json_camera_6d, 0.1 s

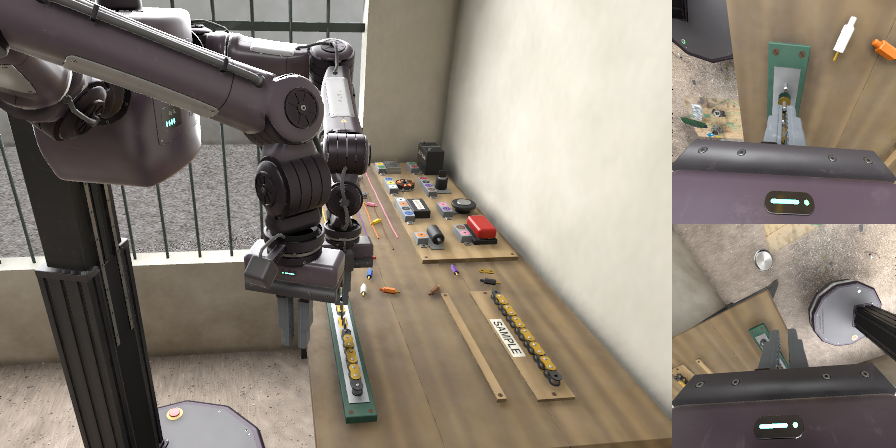R -51 142 630, -2 90 44, -97 -12 20, 10. L 10 143 963, -2 94 35, 99 -3 11, 4. Base. Camera 596, 2 -90 -44
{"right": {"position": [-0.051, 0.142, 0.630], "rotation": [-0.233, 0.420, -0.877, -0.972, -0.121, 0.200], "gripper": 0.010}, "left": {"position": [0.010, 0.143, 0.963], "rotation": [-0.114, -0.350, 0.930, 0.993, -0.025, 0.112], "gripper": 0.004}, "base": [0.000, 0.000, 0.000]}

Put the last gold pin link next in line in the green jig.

{"right": {"position": [-0.051, 0.142, 0.630], "rotation": [-0.232, 0.421, -0.877, -0.972, -0.121, 0.200], "gripper": 0.010}, "left": {"position": [0.009, 0.147, 0.968], "rotation": [-0.114, -0.315, 0.942, 0.993, -0.028, 0.111], "gripper": 0.000}, "base": [0.000, 0.000, 0.000]}
